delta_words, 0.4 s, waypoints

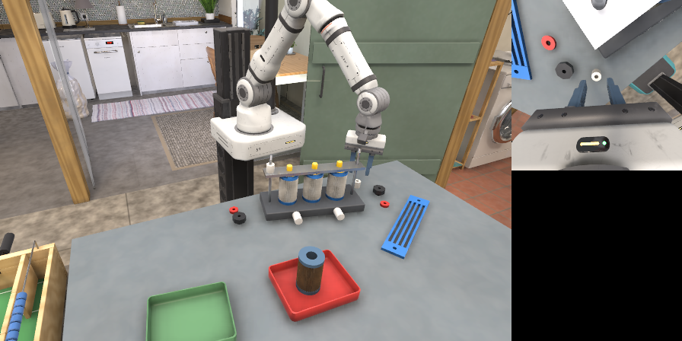R 331 519 881, 0 100 0, -93 0 35, 38. Camera 583, 0 51 86, 100 0 0

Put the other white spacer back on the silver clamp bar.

R right 1 down 46 near 1
